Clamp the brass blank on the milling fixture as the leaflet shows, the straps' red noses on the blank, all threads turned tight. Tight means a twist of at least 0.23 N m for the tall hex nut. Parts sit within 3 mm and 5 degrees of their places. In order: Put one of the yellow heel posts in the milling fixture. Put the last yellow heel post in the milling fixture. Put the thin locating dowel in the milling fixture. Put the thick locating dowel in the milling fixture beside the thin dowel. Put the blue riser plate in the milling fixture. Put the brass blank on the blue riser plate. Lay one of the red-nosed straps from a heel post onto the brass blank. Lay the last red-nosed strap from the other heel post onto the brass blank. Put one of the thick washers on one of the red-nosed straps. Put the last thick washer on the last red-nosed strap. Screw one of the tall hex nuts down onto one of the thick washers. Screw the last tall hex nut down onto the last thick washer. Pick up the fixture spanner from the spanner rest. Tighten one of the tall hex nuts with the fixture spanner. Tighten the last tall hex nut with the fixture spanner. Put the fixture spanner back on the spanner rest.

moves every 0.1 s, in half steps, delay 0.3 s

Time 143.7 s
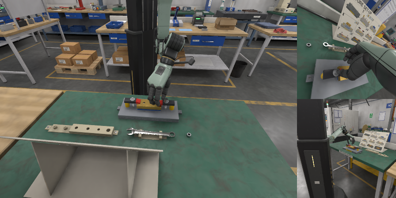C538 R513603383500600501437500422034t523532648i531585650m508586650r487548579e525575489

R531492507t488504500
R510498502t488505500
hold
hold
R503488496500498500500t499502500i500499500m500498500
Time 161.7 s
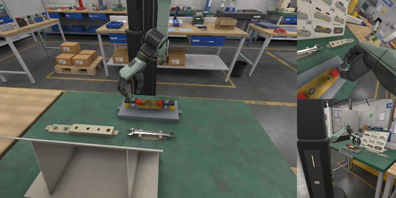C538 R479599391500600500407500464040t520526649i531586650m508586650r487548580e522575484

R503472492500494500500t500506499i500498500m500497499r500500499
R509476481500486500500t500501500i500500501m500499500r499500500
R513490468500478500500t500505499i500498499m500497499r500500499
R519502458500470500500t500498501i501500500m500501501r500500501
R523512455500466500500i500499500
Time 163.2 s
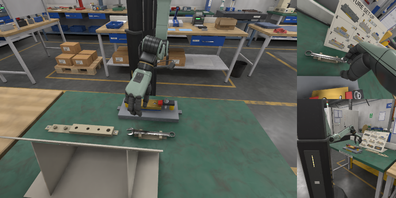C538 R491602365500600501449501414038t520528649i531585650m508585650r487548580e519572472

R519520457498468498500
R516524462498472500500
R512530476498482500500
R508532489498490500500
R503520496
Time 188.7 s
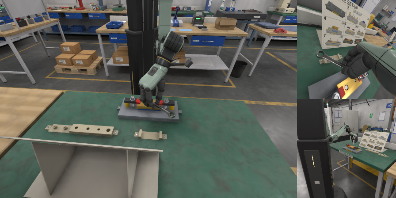C538 R503599370506600492419500442011t520537649i531567650m509569650r487551567e524573476

hold
hold
R494500509
R488500514500498500500
R486498512
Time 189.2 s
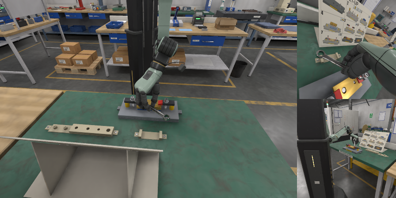C538 R500603370505600492419500441011t520537649i531567650m509569650r487551567e523574478

R486498510
R487500508
R487500508
R489500508
R490498509
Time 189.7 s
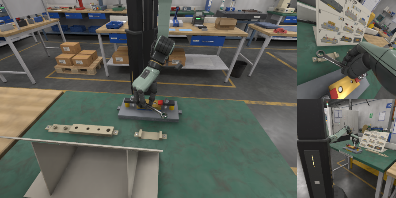C538 R497603373505600492420500440012t520537649i531567650m509570650r487551567e523574480

R491498507
R491500507
R493500505
hold
hold
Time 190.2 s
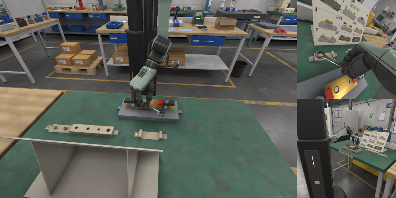C538 R494603375505600492420500440012t520537649i531567650m509570650r487551567e523574482

R500498502
hold
R496498499500506500500
R492498497500514500500
R487500492500522500500
R484500489500528500500
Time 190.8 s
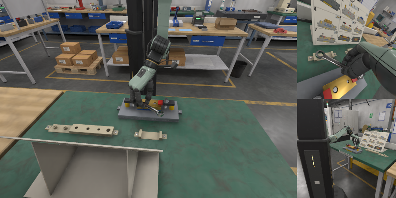C538 R494603375505600492420500440012t520537649i531567650m509570650r487551567e523574482

R480498489500532500500
R476496488500532500500i497484493
R476498488500526502500
R479498491500518502500
hold
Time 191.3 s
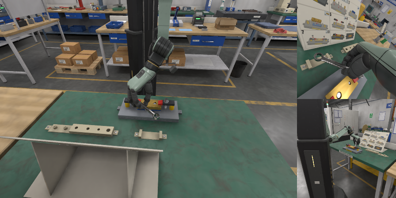C538 R491603373504600491408500461012t518536649i530565649m509569650r487551567e522573476

R488496496500504502500
Rt509536487i496487494
hold
R490498498
R492498501498496502500
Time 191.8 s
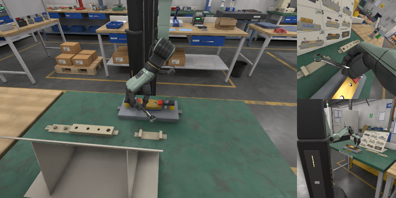C538 R489603372503600491404500470012t518535649i532564649m509569650r487551567e522572472

R496498501498490502500
R499498504500488500500
R503498505500486500500
R508498499500488502500
R515498492500492502500t508535485i496483492
R528498480500494500500
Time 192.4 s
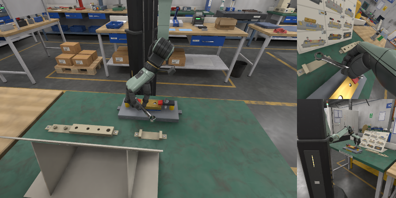C538 R489603372504600491407500464012t520536649i531565650m509569650r487551567e522573474

R533496471
R526486476t507533487m498486494
R517472483498496500500
R506476487500490500500
R500486486502482500500
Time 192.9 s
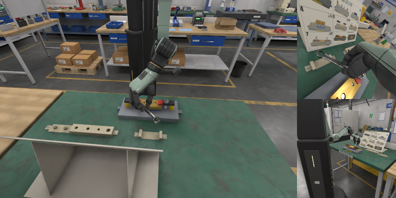C538 R494603369504600492410500457011t522539649i532568650m509570650r487551567e523572472

R501502480502472500500t503533487i495480491m499488494
R504514474502466502500
R504518474502464502500
R504518474502464502500
R502518474502464502500
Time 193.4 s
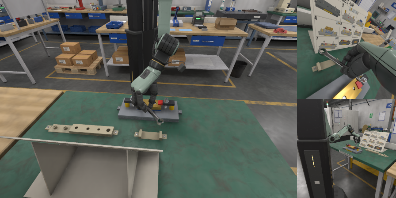C538 R497599364504600493416500445011t523538649i531569650m508569650r487551567e523571469

R504520474502464502500
R504520474500464502500t502532487m500489495
R504518474500464502500
R504518474499464504500
R502520474499464504500
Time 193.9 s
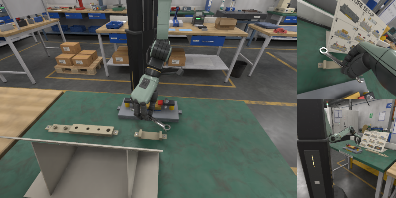C538 R498604357503600497437500422011t522539649i528569650m507569650r487551567e521571467

R504522478500468502500
R503524480500474502500
R502530486500482502500t501532487
R501532494498490500500
R502518500
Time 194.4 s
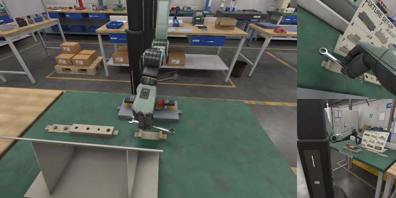C538 R499610350501600499467500405011t522539649i528569650m508569650r487551567e518570463

R502504502
hold
hold
hold
R500500500
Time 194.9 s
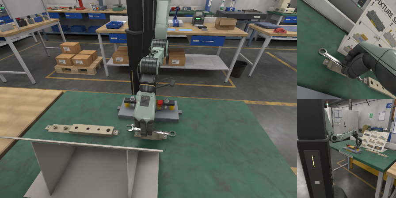C538 R499617348500600499479499402011t520539648i528569650m508569650r487551567e518569463

hold
R500500502
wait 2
Rt501532488i499480492
hold
R500502500502496500500
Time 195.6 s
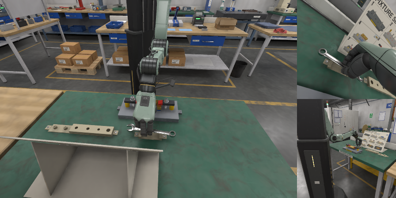C538 R499617348500600499479499402011t520539648i528569650m508570650r487551567e518569463

R500504500502490500500t503532487i496484493m498486493
R500508498500486500500
R500510498500486500500
R500514500500492500500
R500516500
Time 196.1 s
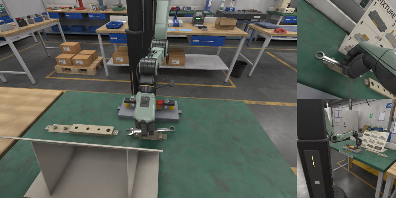C538 R499617348500600500482500402011t517538649i532566650m509571651r487551567e517569462

R500510502
hold
hold
Rt502517495i499491497m500493497
R500498500500498500500t501500500i500499500m500499500
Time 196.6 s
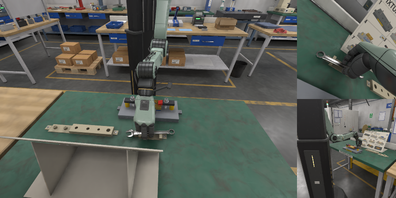C538 R499621348500600500489500401011t518538648i530567650m507571650r487551567e517569462

R500496500t500499500i500501500m500501500
R500492500
R502482500t500501500i500501500m500501500
R500470502t500500499i500501500m500501500
R496456513t500496500i500507500m500505500r500499503
R490442527t501494500i500510500m500508500r500499506
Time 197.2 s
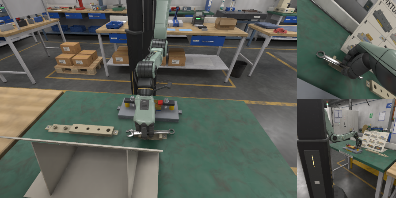C538 R499620348500600499490500401016t518536649i531569650m507572651r487551567e517569462

R482438548t501491500i500513500m500510499r500499506
R475440565t501490500i500512500m501511499r500499507
R472442574502500500500t501489500i500512500m501511500r500499506
R469444576t501489500i500511500m501511500r500499505
R472446574t501489500i500512500m500511500r500499503
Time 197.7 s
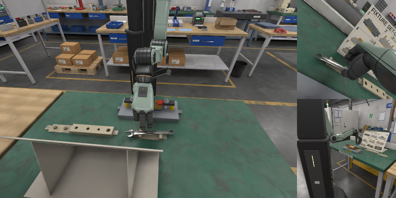C538 R497607354500600499489499401029t518531649i530578650m507579650r487550573e516570466

R472448574t500489500i500511500m500511500
R470446574t500489500i500511500m500511500
R472448572t500491500i500509500m500509500
R476460563t500495500
R479478551
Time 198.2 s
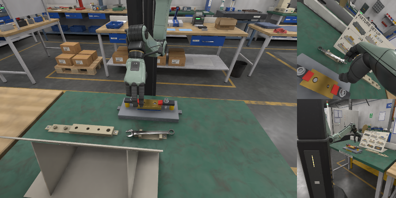C538 R490593372500600499489498401059t520516649i530595650m508595650r487549579e516573477

R487498532502498500500
R493514515
R499514506
R500506502
hold
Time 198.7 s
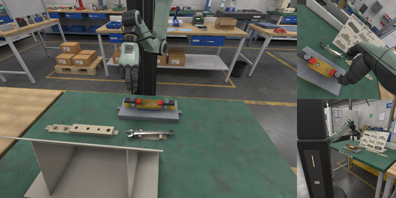C538 R483583389500600499490499401080t519506649i531606650m508605650r487548579e517574483

hold
hold
hold
hold
hold
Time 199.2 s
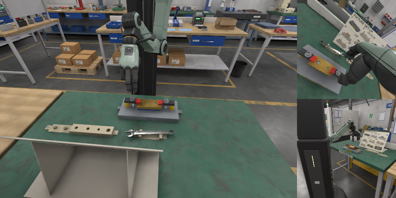C538 R483585390500600499490499400080t519506649i531606650m508605650r487548579e517574484

hold
hold
hold
hold
hold
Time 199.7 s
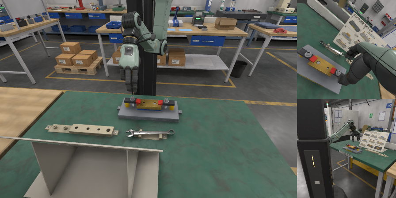C538 R483585390500600499490499400080t519506649i531606650m508605650r487548579e517574484

done
